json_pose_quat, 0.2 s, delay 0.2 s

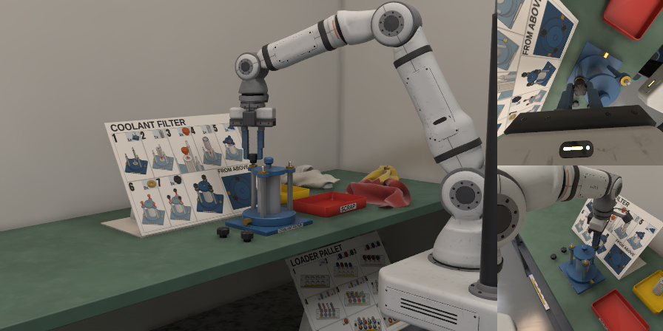R 557 186 176, -1 1 -100, -84 -54 0, 25. Camera -603 1277 401, 72 -67 -16, -68 -73 -1
{"arm": {"position": [0.557, 0.186, 0.176], "rotation": [0.001, -0.878, 0.479, 0.004], "gripper": 0.025}}

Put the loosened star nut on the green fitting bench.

{"arm": {"position": [0.557, 0.186, 0.178], "rotation": [0.003, -0.944, 0.330, 0.004], "gripper": 0.016}}
